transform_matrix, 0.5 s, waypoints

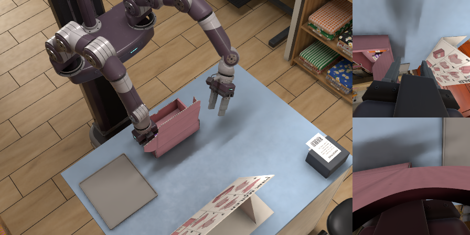R 481 -118 57, 10 3 -99, -4 -100 -3, 13. L 591 152 171, 25 -53 -81, 95 -4 31, 54. Base. Camera 1298 -513 1584, -46 31 -83, 63 77 -7
right matrix: 0.994 -0.036 0.104 0.481 -0.039 -0.999 0.026 -0.118 0.103 -0.030 -0.994 0.057; gripper: 0.013
left matrix: 0.200 0.948 0.247 0.591 0.847 -0.041 -0.529 0.152 -0.492 0.315 -0.812 0.171; gripper: 0.054
base: 0.000 0.000 0.000

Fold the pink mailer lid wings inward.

right matrix: 0.994 -0.036 0.101 0.481 -0.039 -0.999 0.024 -0.118 0.100 -0.028 -0.995 0.057; gripper: 0.000
left matrix: 0.202 0.948 0.246 0.554 0.847 -0.043 -0.529 0.149 -0.491 0.315 -0.812 0.171; gripper: 0.070
